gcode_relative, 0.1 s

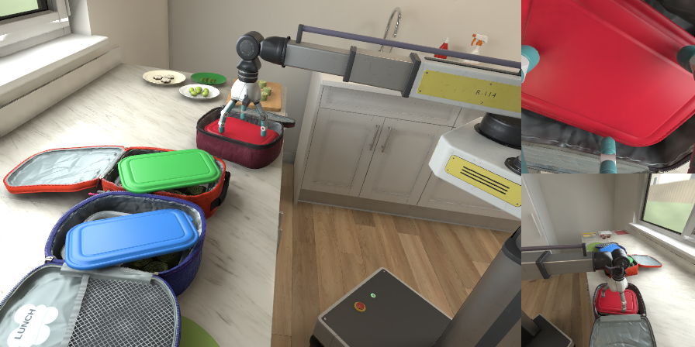R 639 422 83, 0 0 -100, 93 37 0, 132, tips 0 -74 147, 64 37 147, -64 37 147. Camera -129 1070 554, 60 -59 -54, -64 -76 12

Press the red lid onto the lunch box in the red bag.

G91 G1 X0.0 Y0.1 Z-1.7
